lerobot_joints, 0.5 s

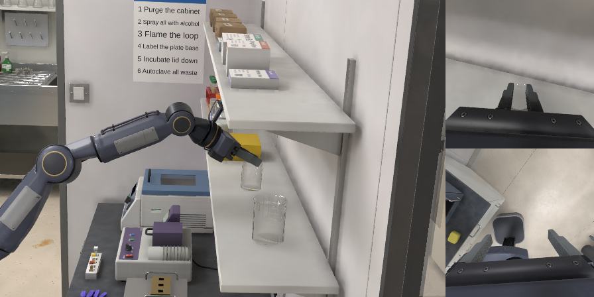R joints -15 11 3 83 -20 93 18, 420 -200 1239, 0 0 -100, 0 -100 0, 110. L joints 49 22 12 32 -30 52 9, 444 780 1399, 48 72 -49, 83 -55 0, 23. Torso joints 580. Camera 1479 -525 1904, -63 72 -28, 74 67 4
{"right_j1.pos": -14.8, "right_j2.pos": 11.1, "right_j3.pos": 3.4, "right_j4.pos": 82.6, "right_j5.pos": -19.7, "right_j6.pos": 92.7, "right_j7.pos": 18.3, "right_grip.pos": 100, "left_j1.pos": 48.7, "left_j2.pos": 22.2, "left_j3.pos": 12.0, "left_j4.pos": 31.6, "left_j5.pos": -29.9, "left_j6.pos": 52.0, "left_j7.pos": 8.7, "left_grip.pos": 21, "t1.pos": 580.2}

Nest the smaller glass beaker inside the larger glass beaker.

{"right_j1.pos": -14.8, "right_j2.pos": 11.1, "right_j3.pos": 3.4, "right_j4.pos": 82.6, "right_j5.pos": -19.7, "right_j6.pos": 92.7, "right_j7.pos": 18.3, "right_grip.pos": 100, "left_j1.pos": 42.0, "left_j2.pos": 21.0, "left_j3.pos": 12.1, "left_j4.pos": 32.0, "left_j5.pos": -32.8, "left_j6.pos": 51.5, "left_j7.pos": 8.8, "left_grip.pos": 22, "t1.pos": 580.2}
